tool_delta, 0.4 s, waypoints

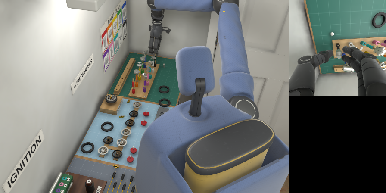R 79 1123 1720, -1 100 -3, -37 -3 -93, 26, tips 0 -25 176, 15 24 178, -15 24 178. Base. Camera 1249, 1 66 75, 100 -1 0

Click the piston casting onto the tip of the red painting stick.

R499501487500500500501t500500501i500500500m500500500
